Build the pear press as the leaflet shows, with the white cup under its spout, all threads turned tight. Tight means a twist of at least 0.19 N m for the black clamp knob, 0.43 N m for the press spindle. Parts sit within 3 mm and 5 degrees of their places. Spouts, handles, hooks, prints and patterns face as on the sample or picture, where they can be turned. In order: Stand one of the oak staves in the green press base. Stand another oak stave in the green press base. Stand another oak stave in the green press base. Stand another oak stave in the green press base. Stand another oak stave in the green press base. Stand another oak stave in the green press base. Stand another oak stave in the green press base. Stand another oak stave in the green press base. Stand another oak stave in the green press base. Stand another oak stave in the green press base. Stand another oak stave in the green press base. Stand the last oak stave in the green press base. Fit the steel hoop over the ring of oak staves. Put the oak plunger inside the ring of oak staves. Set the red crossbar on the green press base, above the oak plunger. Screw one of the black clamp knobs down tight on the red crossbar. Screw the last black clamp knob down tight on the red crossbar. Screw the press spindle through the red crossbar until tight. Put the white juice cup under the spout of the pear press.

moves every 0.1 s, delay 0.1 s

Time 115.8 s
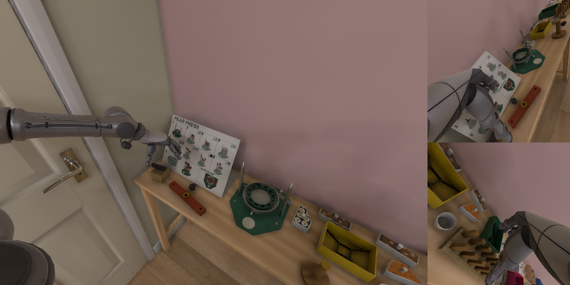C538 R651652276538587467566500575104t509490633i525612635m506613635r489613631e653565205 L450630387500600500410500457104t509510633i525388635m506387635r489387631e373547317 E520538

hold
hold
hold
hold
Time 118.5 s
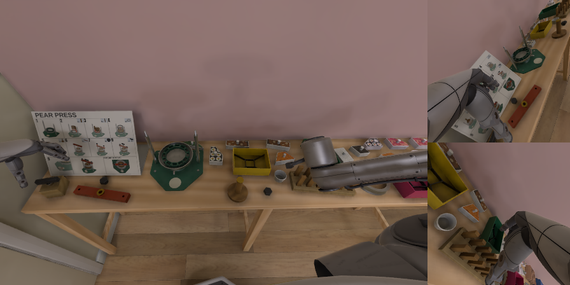C548 R597648355550587495511500599072t509490633i517609635m506548586r490543584e640561298 L368626332500600500451500413104t509510633i525388635m506387635r489387631e346543229 E485548

Rm500499495r500500490
Rr500500494
R499501498t501505501i499500500 L500500500t500497501i500503501m500503500r500503500
R497507497t501508501i499497500 L500503504t501494501i500506501m500506500r500506500
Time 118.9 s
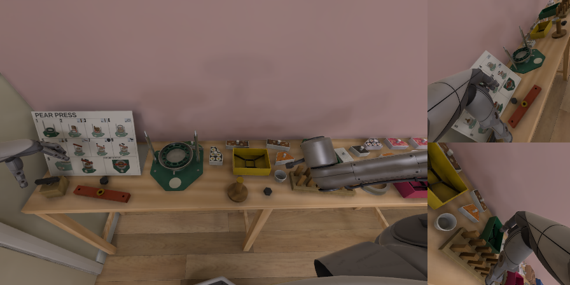C548 R597648355550587495511500599070t509491633i516607636m506547581r490544572e640562298 L368626332500600500451500413104t509509633i525388635m506388635r489388631e346544229 E485548

R493515495t502510501i500494500 L500509509t501491500i500509500m500509500r500509500
R489526492500499500500t501510500i500491500 L501518512500499500500t502490500i500510500m500510500r500510500
R488530492t501510500i500491500 L500523511t502491499i500509499m500511500r500510500
R492525493t501509500i500491500 L500521506t502491500i500509500m500511500r500510500
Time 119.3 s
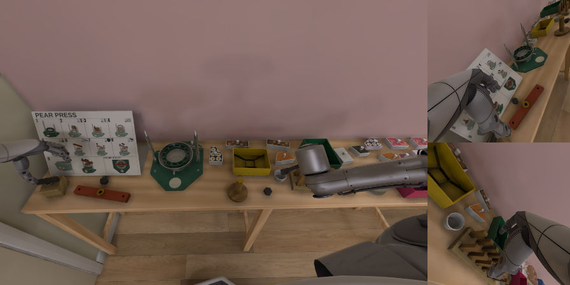C548 R593656353550587495510500599054t511503634i516599636m506547581r490544571e638567299 L368632336500600499451500413083t511499634i525400636m506399635r489398631e346547233 E485548

R497515496t501509500i500491500 L500513501t502490500i500510500m500511500r500511500
R499507497t501509500i500491500 L501505498t502490500i500510500m500510500r500511500
Rt501509500i500491500 Lt500498500i500501500m500501500r500506500
Rt501509500i500490500 Lt501486499i500507499m500504499r500505500
